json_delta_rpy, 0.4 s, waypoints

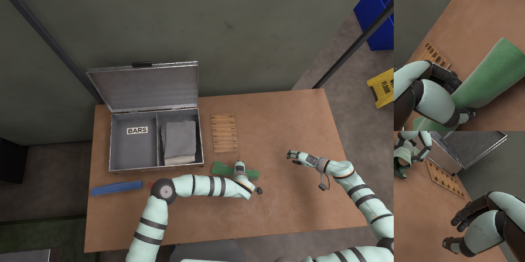R 493 -416 911, 23 26 -94, 63 70 34, 19, tips 13 23 105, 18 55 105, 4 55 106. L 471 -179 862, 0 0 -100, -99 16 0, 9, tips 13 -22 104, 20 -41 101, 7 -44 102. Base. Camera 304 27 1891, 34 -3 -94, -9 -100 0

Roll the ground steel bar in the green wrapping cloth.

{"right": {"position": {"x": 0.1, "y": 0.2, "z": 0.2}, "thumb": {"thumb_x": -0.3, "thumb_y": -0.5, "thumb_z": 0.1}, "index": {"index_x": -0.1, "index_y": 0.6, "index_z": 0.1}, "middle": {"middle_x": 0.0, "middle_y": 0.2, "middle_z": 0.1}}, "left": {"position": {"x": 0.1, "y": 0.0, "z": 3.4}, "rotation": {"roll": 0.1, "pitch": -0.2, "yaw": -0.1}, "grip": 0.00, "thumb": {"thumb_x": 0.3, "thumb_y": -4.7, "thumb_z": -0.2}, "index": {"index_x": -3.9, "index_y": 10.5, "index_z": -5.9}, "middle": {"middle_x": -2.2, "middle_y": 9.9, "middle_z": -5.8}}}
